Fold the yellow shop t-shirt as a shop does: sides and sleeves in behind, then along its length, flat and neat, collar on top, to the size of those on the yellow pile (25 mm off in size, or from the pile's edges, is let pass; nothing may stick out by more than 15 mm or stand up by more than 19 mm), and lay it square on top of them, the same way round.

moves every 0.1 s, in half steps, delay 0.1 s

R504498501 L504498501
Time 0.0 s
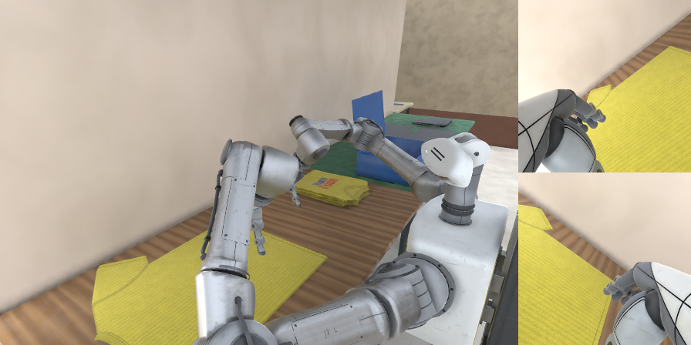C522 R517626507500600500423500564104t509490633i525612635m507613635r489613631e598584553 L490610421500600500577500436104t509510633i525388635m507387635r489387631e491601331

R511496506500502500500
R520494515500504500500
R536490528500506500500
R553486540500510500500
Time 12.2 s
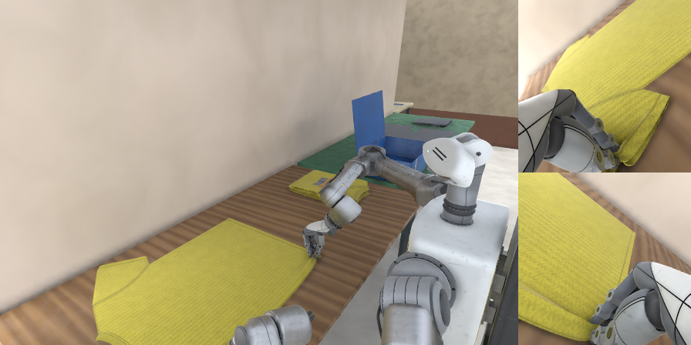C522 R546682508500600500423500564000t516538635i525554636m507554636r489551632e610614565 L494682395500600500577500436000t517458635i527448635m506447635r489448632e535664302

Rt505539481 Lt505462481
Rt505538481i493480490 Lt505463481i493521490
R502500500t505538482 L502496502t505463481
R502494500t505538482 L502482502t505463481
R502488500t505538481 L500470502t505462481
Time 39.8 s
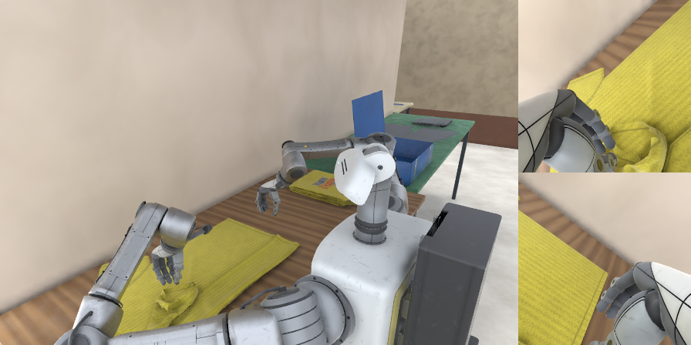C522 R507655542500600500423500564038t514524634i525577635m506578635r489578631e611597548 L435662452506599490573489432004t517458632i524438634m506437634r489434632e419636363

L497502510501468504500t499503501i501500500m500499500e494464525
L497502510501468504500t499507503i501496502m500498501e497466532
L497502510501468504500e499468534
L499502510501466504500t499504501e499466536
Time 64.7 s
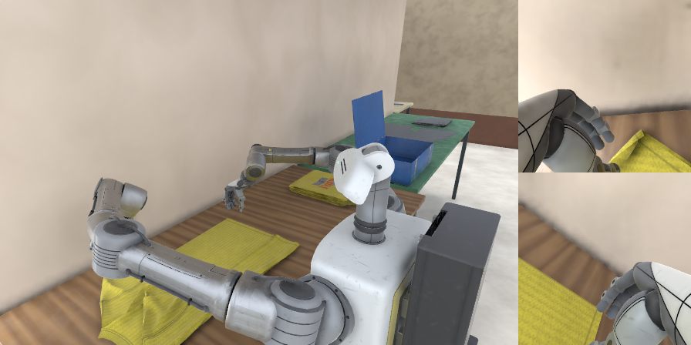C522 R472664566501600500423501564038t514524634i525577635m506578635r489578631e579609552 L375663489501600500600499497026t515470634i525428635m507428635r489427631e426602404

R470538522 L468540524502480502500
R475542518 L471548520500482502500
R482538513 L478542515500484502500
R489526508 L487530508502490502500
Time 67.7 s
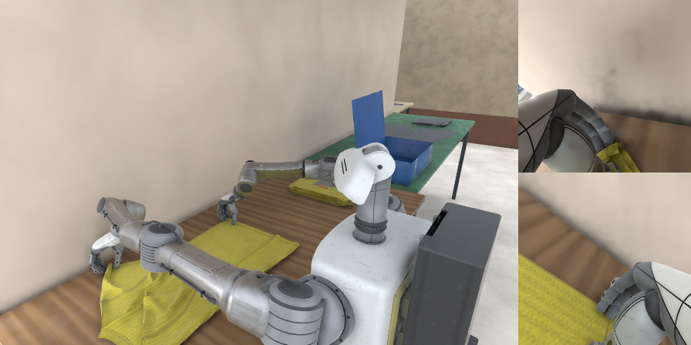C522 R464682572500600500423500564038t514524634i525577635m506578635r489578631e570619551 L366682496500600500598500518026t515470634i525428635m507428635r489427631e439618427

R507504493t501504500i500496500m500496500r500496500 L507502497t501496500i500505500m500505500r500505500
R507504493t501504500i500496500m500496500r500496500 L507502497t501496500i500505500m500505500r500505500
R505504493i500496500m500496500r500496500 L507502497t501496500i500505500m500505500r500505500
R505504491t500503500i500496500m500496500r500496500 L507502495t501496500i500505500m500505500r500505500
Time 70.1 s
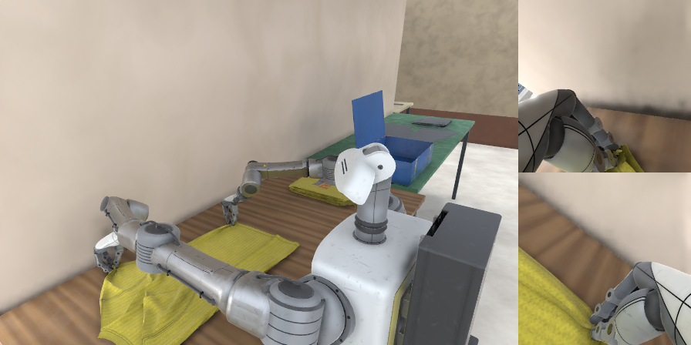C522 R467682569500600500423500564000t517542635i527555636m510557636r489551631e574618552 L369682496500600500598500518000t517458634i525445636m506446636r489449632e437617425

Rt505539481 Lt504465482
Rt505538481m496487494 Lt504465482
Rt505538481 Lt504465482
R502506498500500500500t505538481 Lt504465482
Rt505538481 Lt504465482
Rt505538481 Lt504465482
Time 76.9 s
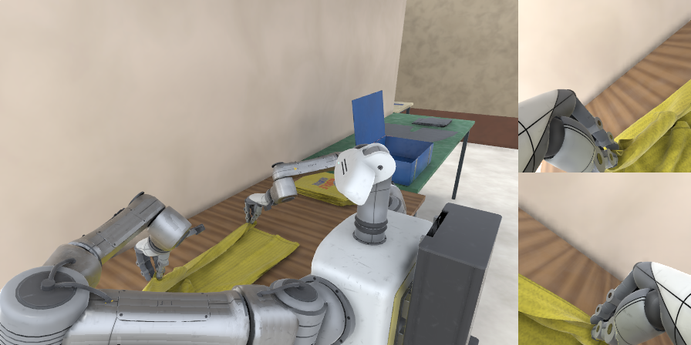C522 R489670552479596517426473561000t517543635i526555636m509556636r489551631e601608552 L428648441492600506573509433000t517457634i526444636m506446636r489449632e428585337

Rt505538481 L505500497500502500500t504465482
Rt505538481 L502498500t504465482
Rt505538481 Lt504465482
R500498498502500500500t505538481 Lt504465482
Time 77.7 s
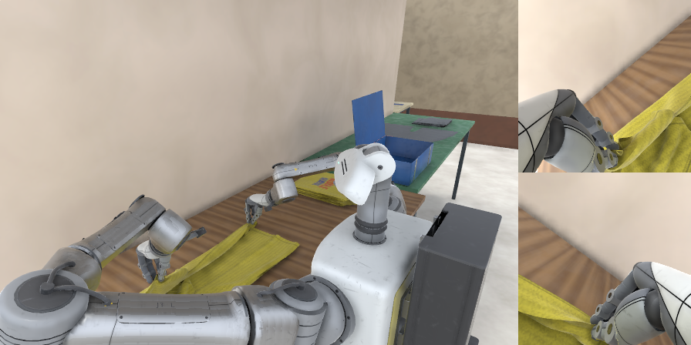C522 R489671552479596518426472561000t517543635i526555636m509556636r489551631e601608552 L429649440493600506572509431000t517457634i526444636m506446636r489449632e428585336

Rt505538481 Lt504465482
R502498498t505538481 Lt504465482
Rt505538481 Lt504465482
Rt505538481 Lt504465482
Rt505538481 Lt504465482
Rt505538481 Lt504465482
Rt505538481 Lt504465482
Rt505538481 L500498500t504465482
R498496502498500500500t505538481 L493494505500498500500t504465482
R495494505t505538481 L484488512500494500500t504465482
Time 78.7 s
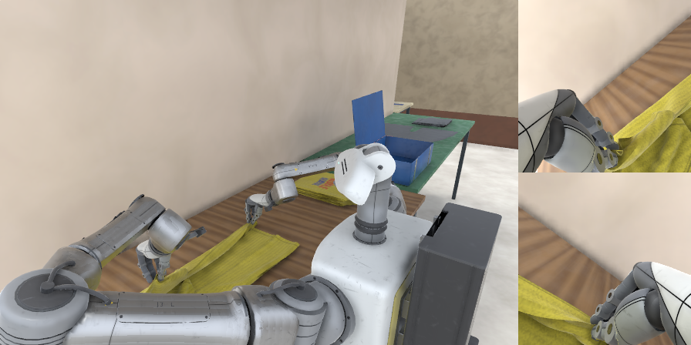C522 R490671552479596518426472561000t517543635i526555636m509556636r489551631e601608552 L429649441493600505572509431000t517457634i526444636m506446636r489449632e428585337

R491494509497500495500t505538481 L472480522500490500500t504465482
R486492510497500493500t505538481 L465476529502488500500t504465482e493492531
R484492512495500495500t505538481 L458476534502486500500t504465482e492490537
R484494512495500495500t505538481 L456478534502486500500t504465482e492494541
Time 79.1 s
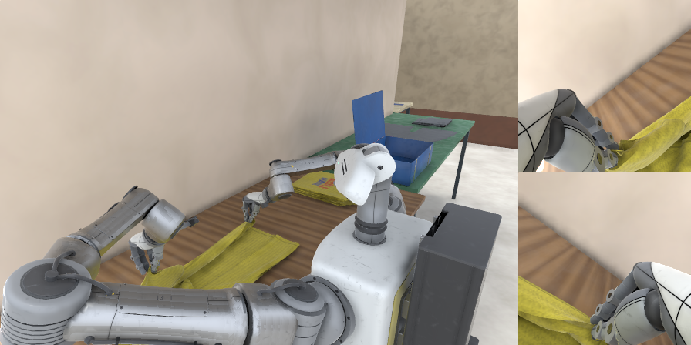C522 R487670554482597516425476562000t517543635i526555636m509556636r489551631e599608552 L423646445493600505576509436000t517457634i526444636m506446636r489449632e427584341

R484494514495500495500t505538481 L456480536500488500500t504465482
R482494513495500493500t505538481 L456484538500492500500t504465482
R482496513495500493500t505538481 L454486540502496500500t504465482
R482498511497500495500t505538481 L454486540t504465482
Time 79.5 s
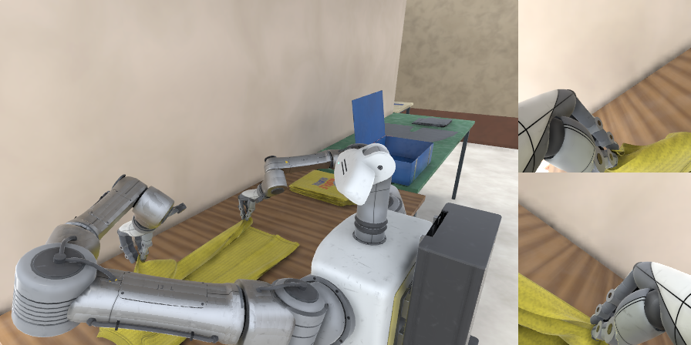C522 R483669557487599511424483563000t517543635i526555636m509556636r489551631e595608552 L412641455494600505582508443000t517457634i526444636m506446636r489449632e425583350

R484498514497500495500t505538481 L454488538t504465482
R484500514497500495500t505538481 L456492538t504465482
R484502514497500495500t505538481 L456500536t504465482
R484504512497500495500t505538481 L461506533t504465482
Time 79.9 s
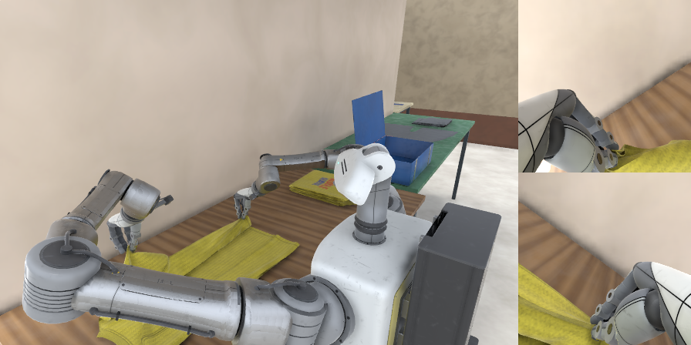C522 R479669560491599508423488563000t517543635i526555636m509556636r489551631e590608552 L402640463494600505582508443000t517457634i526444636m506446636r489449632e424585357

R487504506496500497500t505538481 L470510524t504465482
R493502505498502498500t505538481 L482510513t504465482
Rt505538481 L493504505t504465482
R500496498500500500500t505538481 Lt504465482
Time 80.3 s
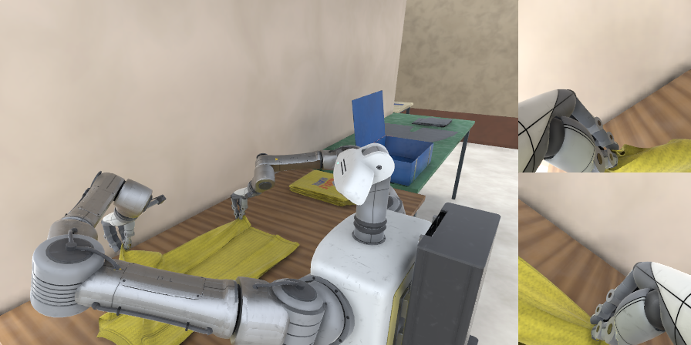C522 R477671562493600506424491564000t517543635i526555636m509556636r489551631e587609553 L396642468494600505582508443000t517457634i526444636m506446636r489449632e422588363

Rt505538481 Lt504465482
Rt505538481 Lt504465482
Rt505538481 Lt504465482
Rt505538481 Lt504465482
Rt505538481 Lt504465482
Rt505538481 Lt504465482
Rt505538481 Lt504465482
Rt505538481 Lt504465482
Rt505538481 Lt504465482
Rt505538481 Lt504465482
Rt505538481 Lt504465482
R500498500t505538481 L495496503500498500500t504465482
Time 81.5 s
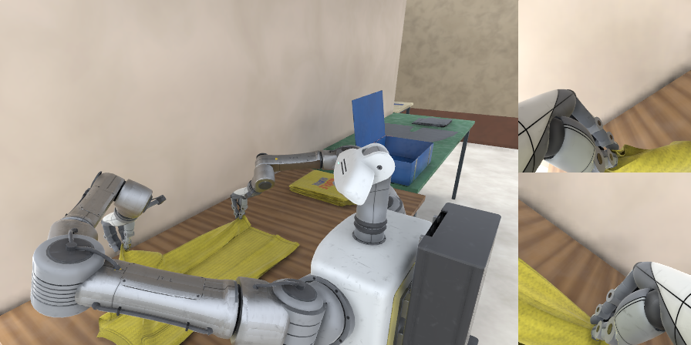C522 R477670562493600506423491564000t517543635i526555636m509556636r489551631e586609553 L396642468493600506582509443000t517457634i526444636m506446636r489449632e422588363

R498498502498500498500t505538481 L486494510502494500500t504465482
R491500505t505538481 L474494522504490503500t504465482
R486500510497500495500t505538481 L463494533503486505500t504465482
R486498510495500495500t505538481 L456494538504482503500t504465482
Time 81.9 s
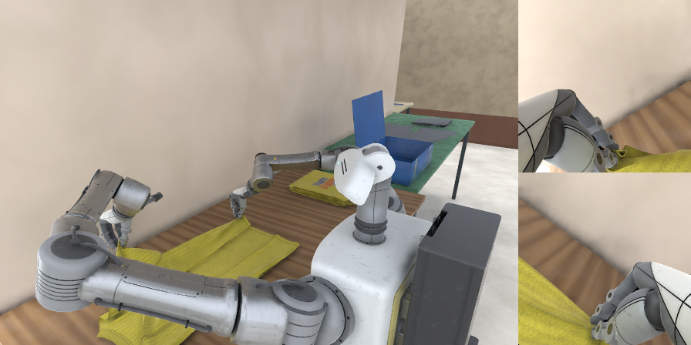C522 R475671563495600504423493564000t517543635i526555636m509556636r489551631e585610553 L391641472492599507585510448000t517457634i526444636m506446636r489449632e422588366

R486498510495500495500t505538481 L451494541506480503500t504465482e503502561
R486498510497500495500t505538481 L451500541505486505500t504465482
R486500510497500495500t505538481 L451508541t504465482
R486502510t505538481 L451520541502498502500t504465483
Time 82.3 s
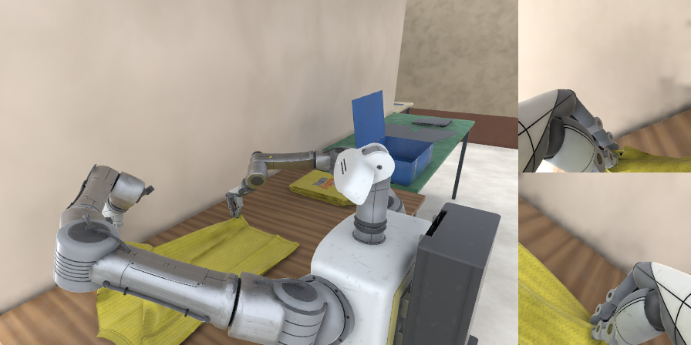C522 R473671565498600501423498564000t517543635i526555636m509556636r489551631e580610552 L382641480490599508590513458000t517457634i526444636m506446636r489449632e423588378

R486506510t505538481 L452530539t504465483
R489510508t505538481 L456534536t504465482
R489514506t505538481 L463536531t504465482
R491512505t505538481 L472534522t504465482
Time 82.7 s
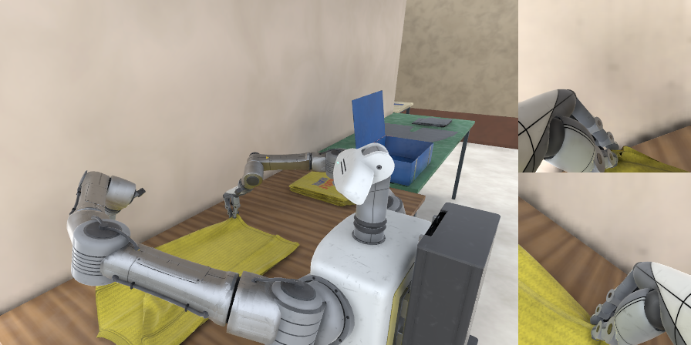C522 R469673568500600500423500564000t517543635i526555636m509556636r489551631e577612552 L371648490490599508590513459000t517457634i526444636m506446636r489449632e423595389

R495508503t505538481 L482528513t504465482
R498502500t505538481 L489518504t504465482
Rt505538481 Lt504465482
Rt505538481 Lt504465482
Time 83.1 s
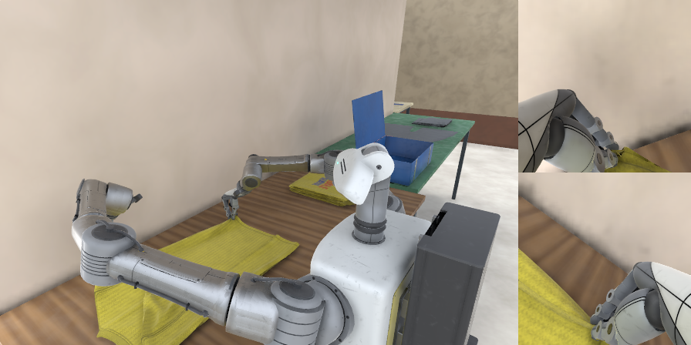C522 R468675569500600500423500564000t517543635i526555636m509556636r489551631e575613552 L367653493489599508590513459000t517457634i526444636m506446636r489449632e423599395

Rt505538481 Lt504465482
Rt505538481 Lt504465482
R503498496t505538481 L505496497t504465482
R505496495t505538481 L514494488t504465482
R512494490t505538481 L526490478t504465482
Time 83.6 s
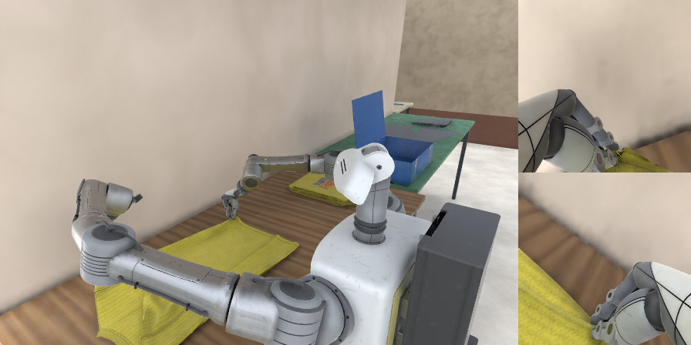C522 R468675569499600500423500564000t517543635i526555636m509556636r489551631e575613552 L367653493489599509590514459000t517457634i526444636m506446636r489449632e423599394

R518490485t505538481 L540486465t504465482
R523490483t505538481 L549484455t504465482
R523490483t505538481 L556486450t504465482
R523492483t505538481 L560488448t504465482
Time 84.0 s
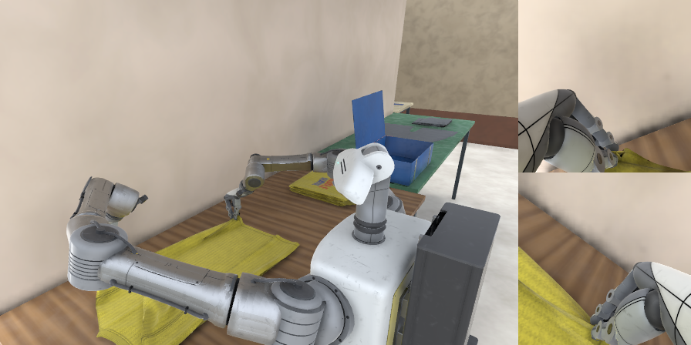C522 R471674567499600500423499564000t517543635i526555636m509556636r489551631e579612552 L374651487488599509590514459000t517457634i526444636m506446636r489449632e422595385

R523496483502500502500t505538481 L560492448498504498500t504465482
R523498483505500505500t505538481 L560496448496508497500t504465482
R523498483507500507500t505538481 L561498446495512495500t504465482
R521498483505500507500t505538481 L563500447495516495500t504465482
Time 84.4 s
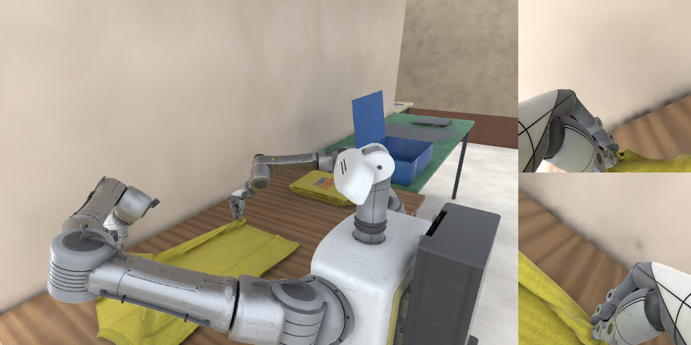C522 R476673563497600502423497564000t517543635i526555636m509556636r489551631e584611553 L387649476489599509589514456000t517457634i526444636m506446636r489449632e422591373

R521498483505500507500t505538481 L560500448493518495500t504465482
R518498485507500507500t505538481 L558502450493520495500t504465482
R518498485507500507500t505538481 L555504454495522495500t504465482
R518500485507500507500t505538481 L553510455494524497500t504465482
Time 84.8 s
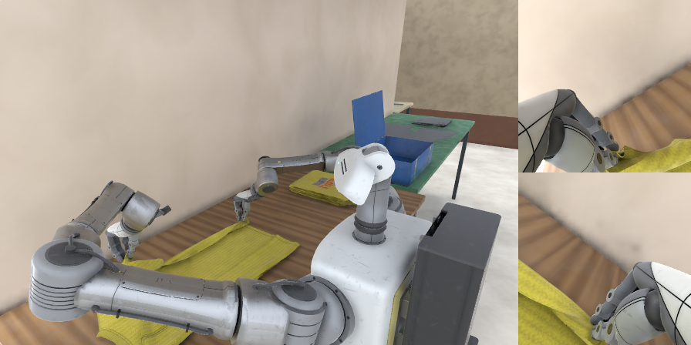C522 R480673560492599507424489564000t517543635i526555636m509556636r489551631e589610553 L400649465492599506583510445000t517457634i526444636m506446636r489449632e422589360

R518502485507500507500t505538481 L549518457494526497500t504465482
R520502487507500509500t505538481 L547526458496526497500t504465482e507504456
R518504487507500509500t505538481 L546532460497524495500t504465482
R518506489507500507500t505538481 L548534461496520497500t504465482
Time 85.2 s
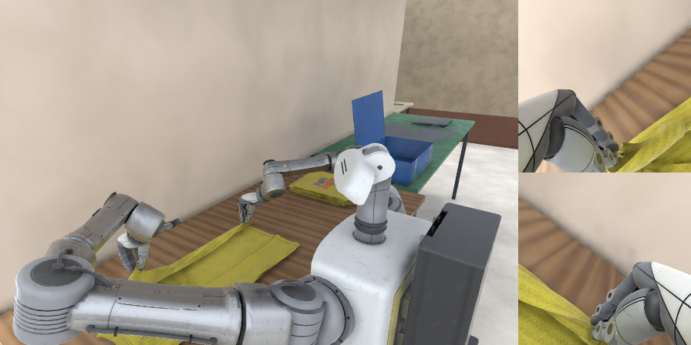C522 R483673558486598512424481563000t517543635i526555636m509556636r489551631e595610552 L410654456494600504571507430000t517457634i526444636m506446636r489449632e424589350

R516506488505500507500t505538481 L546538460498512498500t504465482
R514506488505500507500t505538481 L542538466t504465482
R511504492505500505500t505538481 L532530473t504465482
R507504495t505538481 L521520481t504465482
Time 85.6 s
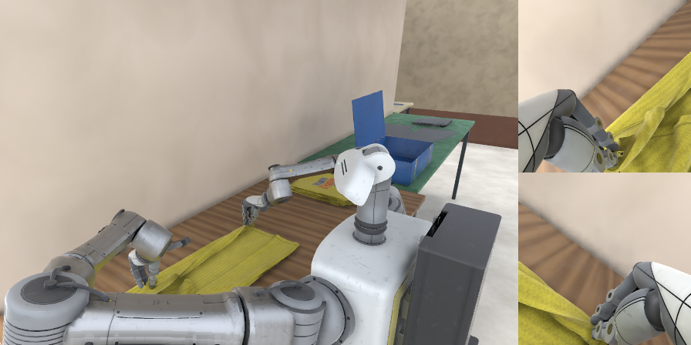C522 R486675555480597516426474562000t517543635i526555636m509556636r489551631e598611552 L420662448495600504564506424000t517457634i526444636m506446636r489449632e425591343

R503500496502500502500t505538481 L509508491t504465482
Rt505538481 Lt504465482
R502498500500500500500t505538481 Lt504465482
Rt505538481 Lt504465482
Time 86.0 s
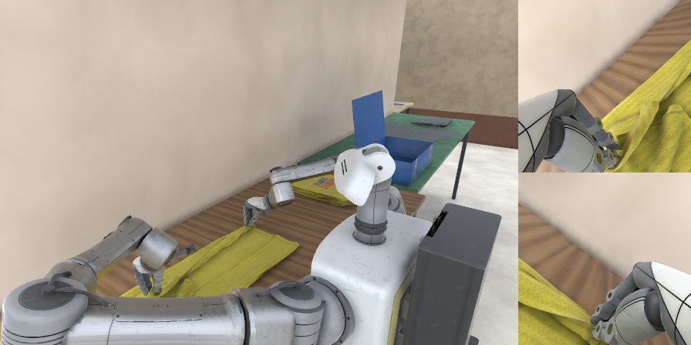C522 R487675555479596518426472561000t517543635i526555636m509556636r489551631e599612552 L422664446496600504565506424000t517457634i526444636m506446636r489449632e425592341

Rt505538481 Lt504465482
Rt505538481 Lt504465482
Rt505538481 Lt504465482
Rt505538481 Lt504465482
Rt505538481 Lt504465482
Rt505538481 Lt504465482
R502500498t505538481 Lt504465482
Rt505538481 Lt504465482
R502498500t505538481 Lt504465482
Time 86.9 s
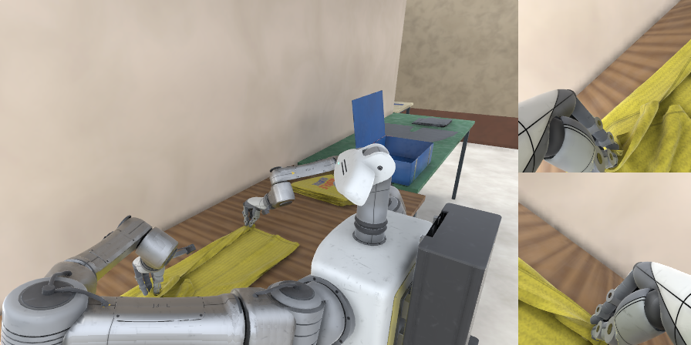C522 R487676555479596518426473561000t517543635i526555636m509556636r489551631e599612552 L422664446496600504565505424000t517457634i526444636m506446636r489449632e425592341

Rt505538481 L502500498t504465482
R505498497t505538481 L505504495t504465482
R507500495502500502500t505538481 L509508491t504465482
R511504494503500505500t505538481 L516516486t504465482
R514508490505500507500t505538481 L523524481t504465482
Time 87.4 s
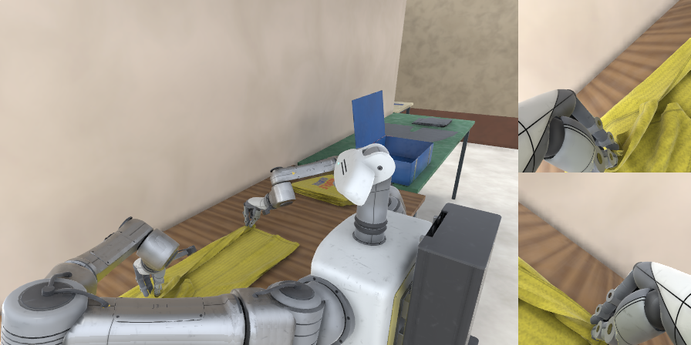C522 R488676555478596518426472561000t517543635i526555636m509556636r489551631e600612552 L423665445496600504565505424000t517457634i526444636m506446636r489449632e425593341

R518510489505500507500t505538481 L528528476t504465482
R518508487505500507500t505538481 L526530476t504465482
R518510487505500505500t505538481 L526532476t504465482
R518510487505500505500t505538481 L526532478t504465482
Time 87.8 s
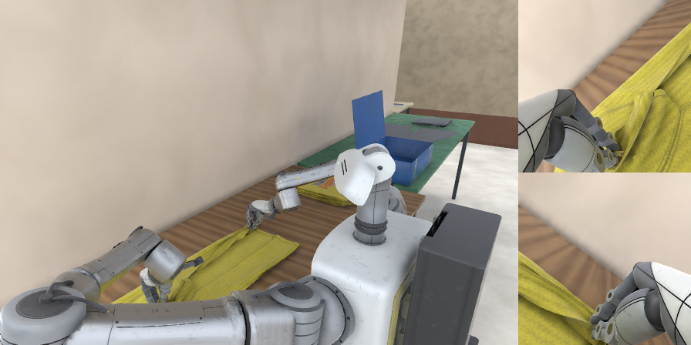C522 R491678553474594521428466560000t517543635i526555636m509556636r489551631e603614552 L428672441496600504565505424000t517457634i526444636m506446636r489449632e425595339

R516510488t505538481 L521528481t504465482
R511506492502500502500t505538481e500500500 L514518488498500500500t504465482
R507504495t505538481 L507510493t504465482
Rt505538481 Lt504465482
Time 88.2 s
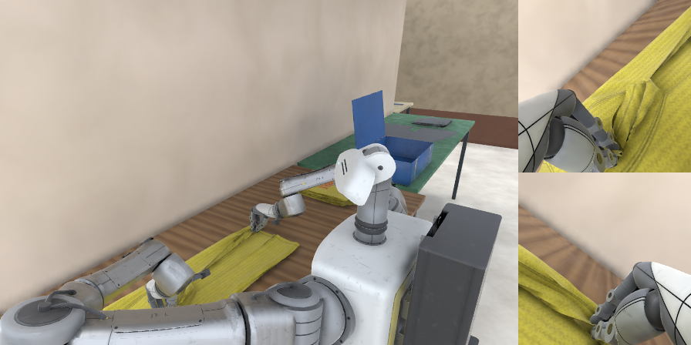C522 R494680551471593524429463559000t517543635i526555636m509556636r489551631e606615551 L432678437496600503565505424000t517457634i526444636m506446636r489449632e424597338

Rt505538481 Lt504465482
Rt505538481 L502498498t504465482
Rt505538481 Lt504465482
Rt505538481 Lt504465482
Rt505538481 Lt504465482
Rt505538481 Lt504465482
Rt505538481 Lt504465482
R502498498498500498500t504535483i495480491m496489494r500502500 L502498498t504468485i495520491m500509495r500498500
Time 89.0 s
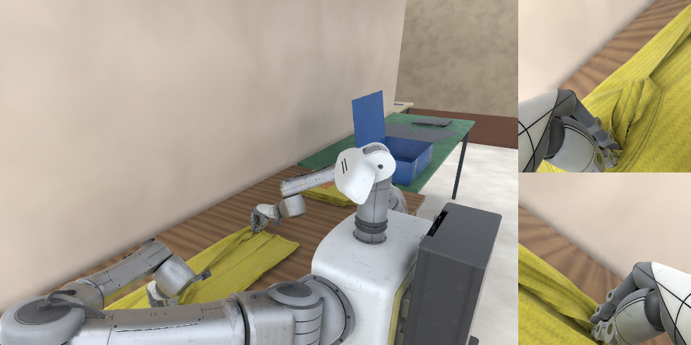C522 R494680551471593524429463559000t517543635i526555636m509556636r489551631e606614551 L433678437496600503565505424000t517457634i526444636m506446636r489449632e424597338

R505498497493500491500t501517492i498494497m497499497r500509501 L505498497498500498500t501485493i498503498m500498498r500492500
R505496495488500486500t498494498i500512500m498511499r500522502 L505496495497500495500t498507499i500489500m500489499r500481500
R505496495486500484500t497483499i500518499m500518500r500525502 L505496493497500495500t497517500i500483499m499484500r500478500
R505496495486500484500t497480500i499519499m500516500r500516500 L505498493497500495500t496521501i500482500m500484500r500485500
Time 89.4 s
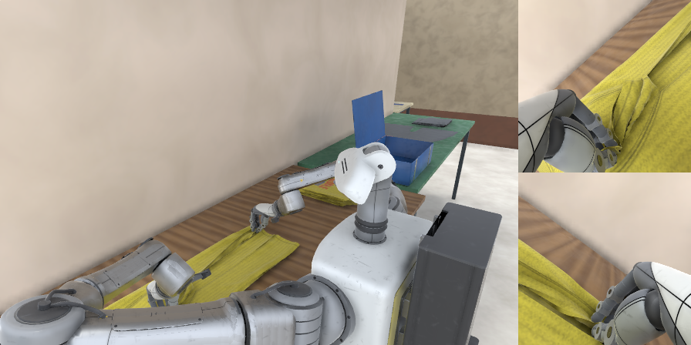C522 R495680550477595519427470561000t517543634i525558636m507559635r489561632e605613551 L433678436498600502565503424000t518455633i525440636m506442635r489440631e424597338

R505494497486500484500t498487501r500505498 L505498493497500495500t498513501i500489499m500488500r500493500
R505496497486500484500t499496500i500504500m500503500 L507498495497500495500t499504500i500497499m500495500
R505496495486500484500i501499500 L507498495497500495500
R505496495486500484500t500501500 L505498495495500495500t500499500i500501500
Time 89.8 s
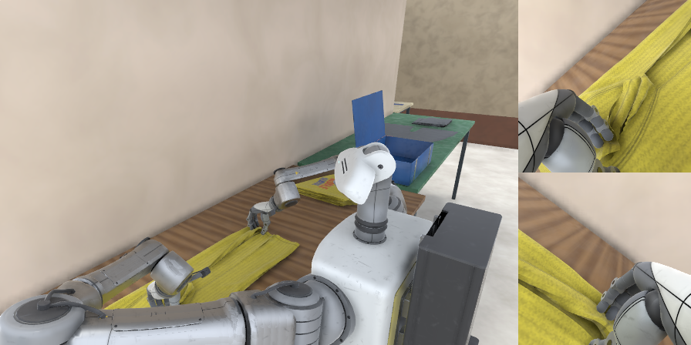C522 R496680549490599508424487563034t514526634i524576635m507575635r489576631e603610552 L435678435501600499565498424033t514474634i525425635m506425635r489425632e425596338

R505496497488500484500i500499500 L505498493495500495500
R505496497488500484500r500499500 L507498493497500495500
R505496497486500484500t500505499i499497499m500498499r500496500 L507496493497500495500
R509498493488500488500t501509498i499495499m500497499r500494500 L507496493497500495500
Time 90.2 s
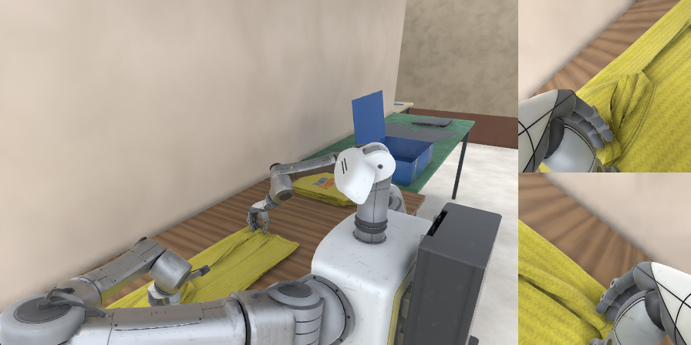C522 R497679548502600498423503564032t515526634i525575635m507575635r489575631e600608552 L436678434505600496565493424032t515474634i525425635m506425635r489425632e425596338

R514498488495500493500t501509498i500495499 L512498490
R523498481t499496501i501502501m500501501r500503500 L519498483
R532498473r500505500 L526498476
R537498469i500504501 L530498472
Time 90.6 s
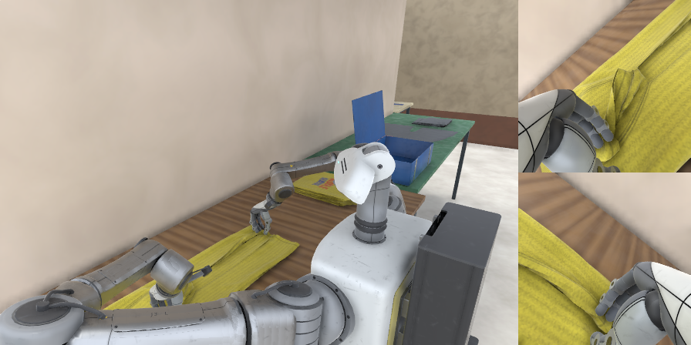C522 R501679544507600495423509564026t515531633i525572635m507574635r489572631e600607552 L439677431506600494565492424032t515474634i525425635m506425635r489425632e425595336

R537498469 L532496473
R537494471 L530488474
R534486473 L525476480e511482483
R528474476 L518464485500498500500e512480486
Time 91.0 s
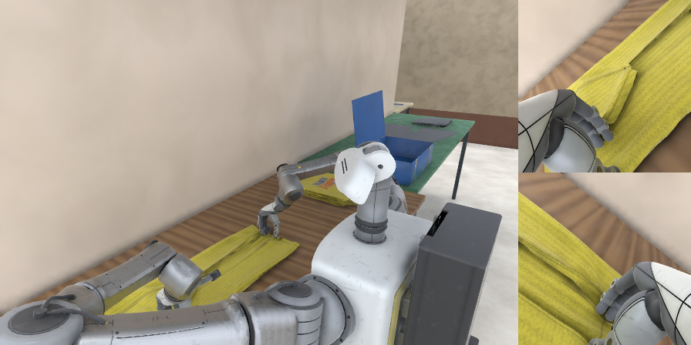C522 R509679538507600495423508564032t515527634i525575636m507575635r489575631e606606551 L445676425506600495565492424032t515474634i525425635m506425635r489425632e427595332

R517460484500500502500 L509460493502494502500e509480493
R509452493502500502500 L502462498501490504500
R503452496504500503500 L498462502503488505500
R500452498503500505500 L495460503503490505500
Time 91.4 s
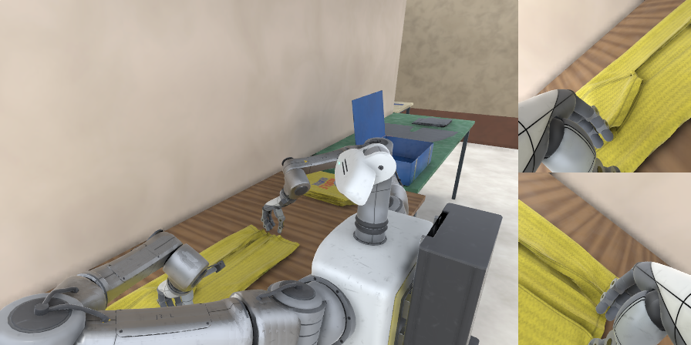C522 R512670536505600496423506564032t515527634i525575636m507575635r489575631e610602549 L446668424505600496569494428032t515474634i525425635m506425635r489425632e429590330

R500448500503500505500 L493456507503490505500
R500448500503500505500e507476493 L490456511501490504500
R500450500503500505500 L484456514501490504500
R498454502 L482462513502492502500
